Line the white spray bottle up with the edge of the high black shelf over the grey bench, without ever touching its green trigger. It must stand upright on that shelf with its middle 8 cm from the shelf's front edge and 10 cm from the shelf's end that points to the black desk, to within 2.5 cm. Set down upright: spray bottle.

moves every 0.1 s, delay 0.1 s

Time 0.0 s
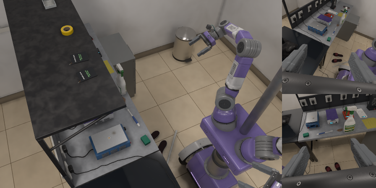C553 R587766544419549467460495591094e643715492 L604732335438549562571501570094e685720356

hold
Re510502501
Re527507502
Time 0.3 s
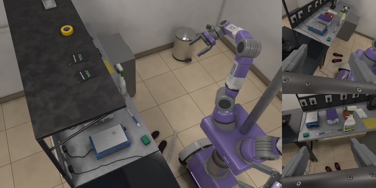C553 R587766544419549467460495591094e643715492 L604733335438549562571501570094e685720356

Re538512505
Re540515507
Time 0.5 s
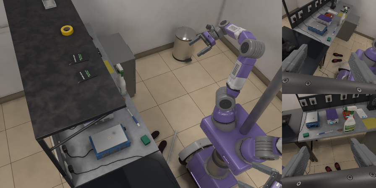C553 R587766544419549467460495591094e648717492 L604733335438549562571501570094e685720356

Re538518508
Re536521509
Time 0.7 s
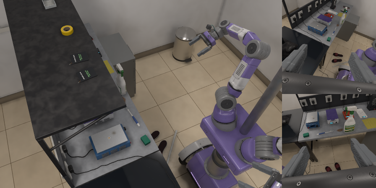C553 R587766544419549467459495591094e657720494 L604732335438549562571501570094e685720356

Re534524511
Re531525512
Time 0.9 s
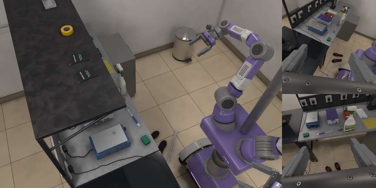C553 R587766544419549467460495591094e665725496 L604733335438549562571501570094e685720356

Re528527514
Re525529515
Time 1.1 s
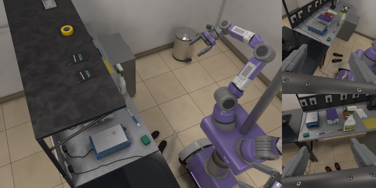C553 R587766544419549467460495591094e672730498 L604732335438549562571501570094e685720356

Re522530516
Re520531517
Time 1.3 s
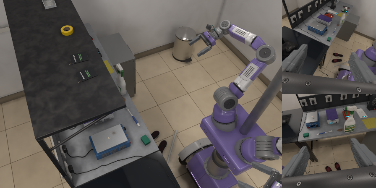C553 R587766544419549467460495591094e677736501 L604733335438549562571501570094e685720356

Re517532517
Re513533518
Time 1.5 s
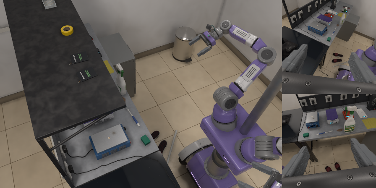C553 R587766544419549467460495591094e682743505 L604732335438549562571501570094e685720356

Re510534519
Re507535519
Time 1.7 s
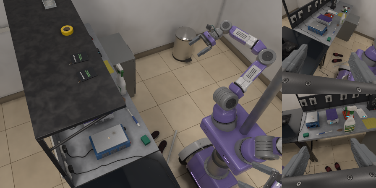C553 R587766544419549467460495591094e685751509 L604733335438549562571501570094e685720356

R497501500500501500500e503529517
R489504499500502500500e500515510
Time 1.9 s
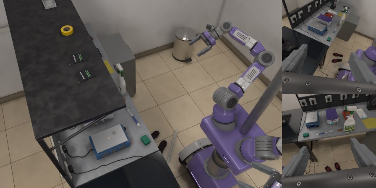C553 R587766544419549467460495591094e687758513 L604733335438549562571501570094e685720356

R479508498500504501500
R470512498500507502500
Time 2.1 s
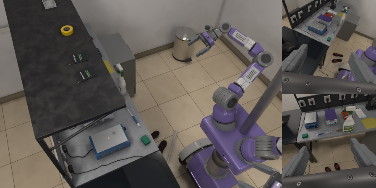C553 R584767544418549469462495592094e687762516 L604732335438549562571501570094e685720356

R462515498501511502500
R455518498501514502500
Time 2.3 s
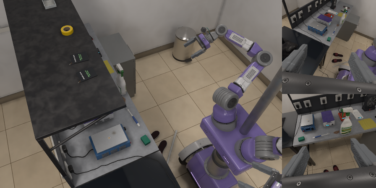C553 R577770543416548474468494594094e686761516 L604733335438549562571501570094e685720356

R451520497500516503500e486481502
R449522496500518503500e480474501
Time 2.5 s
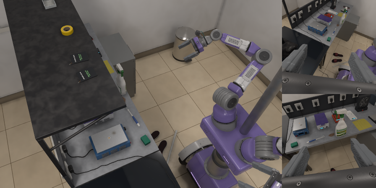C553 R566774543413547484478493597094e684757516 L604732335438549562571501570094e686720356

R450522495501519504500
R453521495501519504500
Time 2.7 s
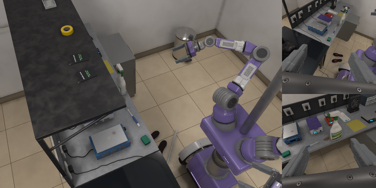C553 R555779542411544496492493599094e679752517 L604733335438549562571501570094e686720356

R456521495501519504500
R458522494500519503500
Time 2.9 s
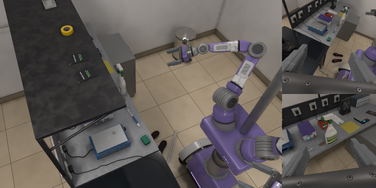C553 R545783541409542508506492600094e671743516 L604732335438549562571501570094e685720356

R459523494500520503500
R460523493501520503500
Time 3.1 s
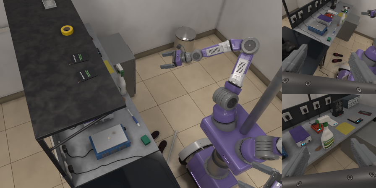C553 R536788539411540521520493598094e657732514 L604732335438549561571502570094e686720356

R464523493501519503500
R468522493501518503500
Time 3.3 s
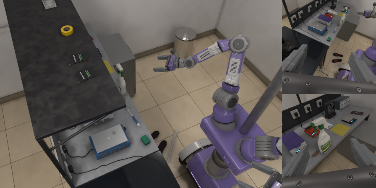C553 R527793538414537534533493594094e639724510 L604733335438549561571501570094e686720356

R471519493501516503500
R470518491501516503500e415499439
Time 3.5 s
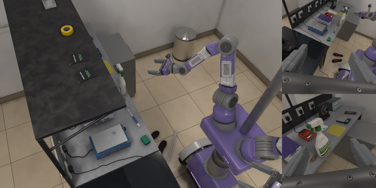C553 R521798536418535545545493589094e620720503 L604732335438549561571502570094e686720356

R467522488501518503500e421513445
R466529487501519503500e429526456
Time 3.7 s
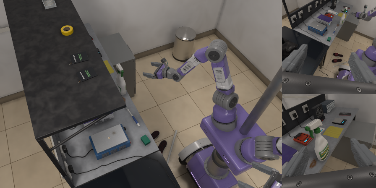C553 R514801534423533554556494583094e602719490 L604732334438549561571501570094e686720356

R465532485501519503500e439533463
R466533482501519503500e445539461
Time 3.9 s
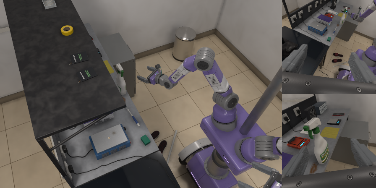C553 R506808531431530565567495574094e586724480 L604733335438549561571501570094e686720356

R468535480500518503500e451544458
R470537479500517503500e458549461
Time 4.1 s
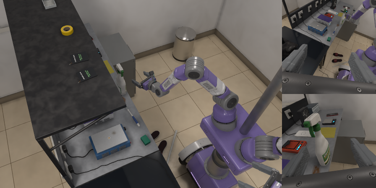C553 R498815527440528575577496564094e573732472 L604732335438549561571501570094e686720356

R472540480500516503500
R475542484500513502500
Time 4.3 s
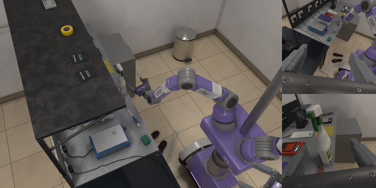C553 R492823523449527582585498553094e564743463 L604733334438549561571501570094e686720356

R478542490500509502500
R481537499500505501500
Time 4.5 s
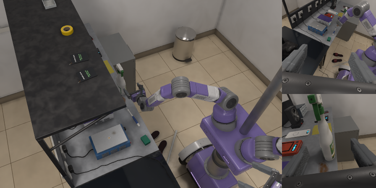C553 R486833520456526586589499545094e557755459 L604733335438549562571501570094e686720356

R485530507
R488522511
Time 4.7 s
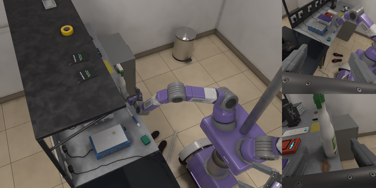C553 R482841520459526588591500542094e553765458 L604733334438549562571501570094e686720356

R491516512
R495508509
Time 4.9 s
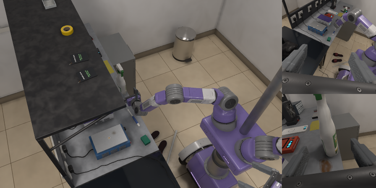C553 R480845523459526587591500543094e551771460 L604732335438549562571501570094e685720356

R498503504
hold
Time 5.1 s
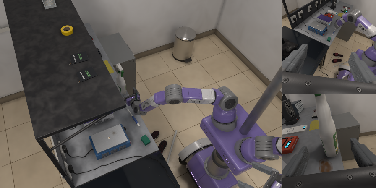C553 R479847524459526587590500543094e550774461 L604732335438549562571501570094e685720356

hold
R495502509
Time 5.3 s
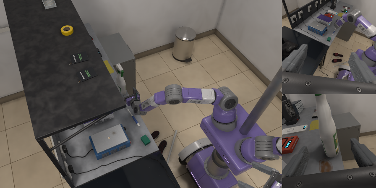C553 R479847524459526587590500543094e550774461 L604733335438549562571501570094e685720356

R489504518
R484507527
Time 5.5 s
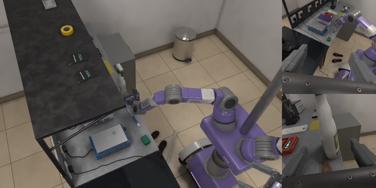C553 R478847527459526587590500543094e550775462 L604733334438549562571501570094e685720356

R482509532
R482510534
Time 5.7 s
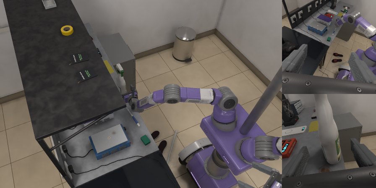C553 R474849533459526587590500543094e549779466 L604733335438549562571501570094e685720356

R482510533
R485508529
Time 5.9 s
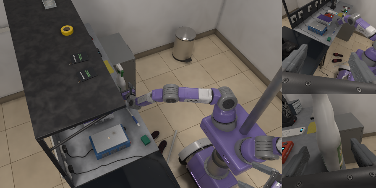C553 R470851541459526587590500543094e548785471 L604733335438549562571501570094e685720356

R488507524
R490505518
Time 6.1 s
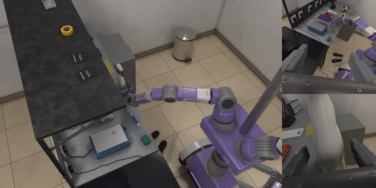C553 R467853547459526587591500543094e548791476 L604732335438549562571501570094e685720356

R493504512
R497502506
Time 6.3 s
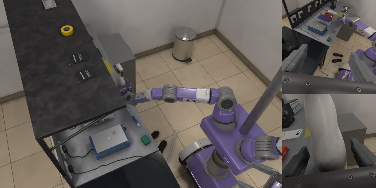C553 R465854551459526587590500543094e549796480 L604732335438549562571501570094e685720356

hold
R500500500
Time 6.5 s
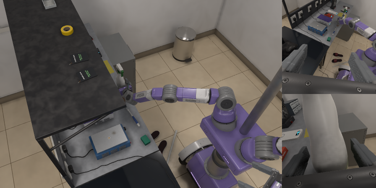C553 R465854551459526587590500543094e549798481 L604732335438549562571501570094e685720356

hold
R500500500499500500460
hold
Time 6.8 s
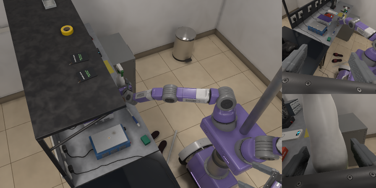C553 R465854551459526587590500543094e549799481 L604733335438549562571501570094e685720356

hold
hold
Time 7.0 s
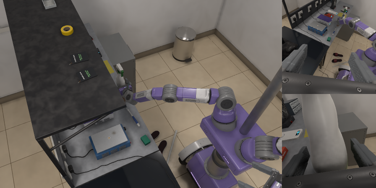C553 R465854551459527587590500543094e549798481 L604733335438549562571501570094e685720356

hold
hold
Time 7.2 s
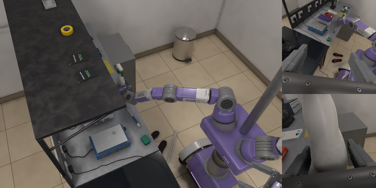C553 R465854551459527587590500543073e549798481 L604733335438549562571501570094e685720356

hold
hold
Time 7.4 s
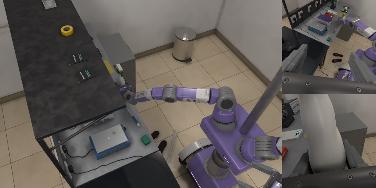C553 R465854552459527587590500543060e549798481 L604732335438549562571501570094e685720356

R499500500501500500492
hold
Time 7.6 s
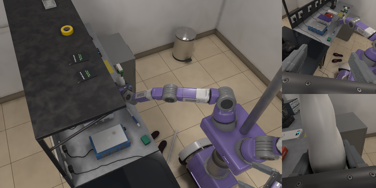C553 R465854551459526587590500543060e549798481 L604732335438549562571501570094e685720356

hold
hold
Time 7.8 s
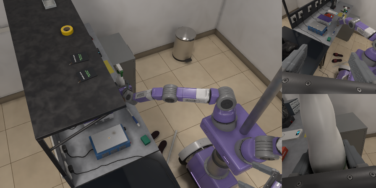C553 R465854551459526587590500543060e549798481 L604732335438549562571501570094e685720356

hold
hold
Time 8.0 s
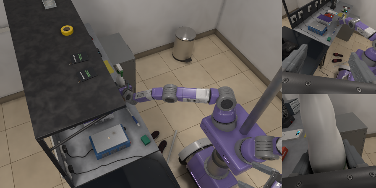C553 R465854551459526587590500543060e549798481 L604733335438549562571501570094e685720356

hold
R500498500 L500498500
R500494500e500495498 L500494500e500494500
R500486500e500488498 L500488500e500486500
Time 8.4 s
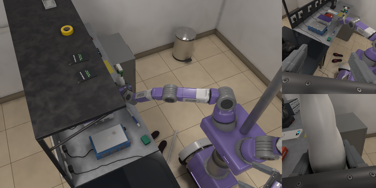C553 R465854551459526587590500543060e549798481 L604732335438549562571501570094e685720356

R500476500e500480499 L501481499e500480500
R500471500500500501500e500474500 L501476499e499478500
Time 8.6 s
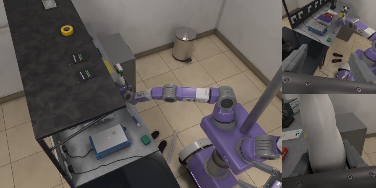C553 R465852552459527587590500543060e549796481 L604729335438549562571501570094e685717356

R500469500e499470499 L501474500e498478500
R500472499e499473499 L501477500e499479500
